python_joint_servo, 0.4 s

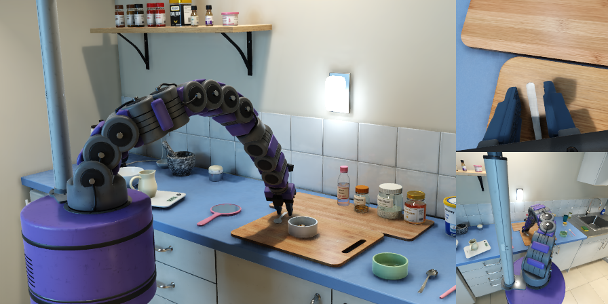R joints 20 23 -21 17 -100 -8 -89, 714 143 941, 41 36 -84, 66 -75 0, 30. Torso joints 229. Base. Camera -297 -1463 1613, 43 87 -24, 89 -45 -3
arm.servo_j([0.356, 0.402, -0.374, 0.295, -1.746, -0.136, -1.548])
arm.gripper.move(0.030)
torso.move(0.229)
base.move(0.000, 0.000, 0.000)

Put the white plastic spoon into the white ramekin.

arm.servo_j([0.352, 0.402, -0.372, 0.295, -1.750, -0.136, -1.544])
arm.gripper.move(0.021)
